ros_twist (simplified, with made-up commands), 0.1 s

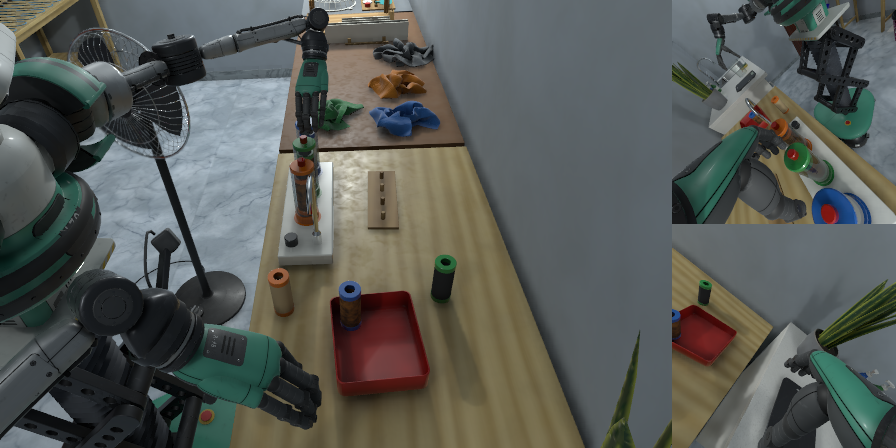R 421 -250 305, 0 0 -100, 100 0 0, 96, tips 15 -12 123, 21 106 124, 4 106 125, -13 107 122, -28 104 102. L 436 516 243, -1 0 -100, 15 99 0, 77, tips 16 -1 124, 21 -93 126, 4 -92 125, -13 -93 122, -28 -94 107. Base. Camera 532 -521 806, -3 75 -66, 100 0 -4

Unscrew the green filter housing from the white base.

right_twist: {linear: {x: 0.000, y: 0.000, z: 0.000}, angular: {x: 0.00, y: 0.00, z: 0.00}}
right_gripper: {position: 0.096}
right_thumb: {thumb_x: 0.000, thumb_y: 0.000, thumb_z: 0.000}
right_index: {index_x: 0.000, index_y: 0.000, index_z: 0.000}
right_middle: {middle_x: 0.000, middle_y: 0.000, middle_z: 0.000}
right_ring: {ring_x: 0.000, ring_y: 0.000, ring_z: 0.000}
right_little: {little_x: 0.000, little_y: 0.000, little_z: 0.000}
left_twist: {linear: {x: -0.010, y: -0.047, z: 0.006}, angular: {x: -0.01, y: 0.00, z: 0.26}}
left_gripper: {position: 0.077}
left_thumb: {thumb_x: 0.000, thumb_y: 0.000, thumb_z: 0.000}
left_index: {index_x: 0.000, index_y: 0.000, index_z: 0.000}
left_middle: {middle_x: 0.000, middle_y: 0.000, middle_z: 0.000}
left_ring: {ring_x: 0.000, ring_y: 0.000, ring_z: 0.000}
left_little: {little_x: 0.000, little_y: 0.000, little_z: 0.000}
cmd_vel: {linear: {x: 0.000, y: 0.000}, angular: {z: 0.00}}
